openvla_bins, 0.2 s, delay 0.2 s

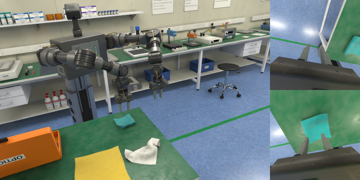R -70 137 1292, 5 90 43, -93 21 -31, 42. L 164 48 1362, 6 90 44, -92 22 -31, 35. Base. Camera 777, -6 -90 -43

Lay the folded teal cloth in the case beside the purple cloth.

133 127 130 128 128 128 97 128 128 128 128 128 128 80 128 128 128
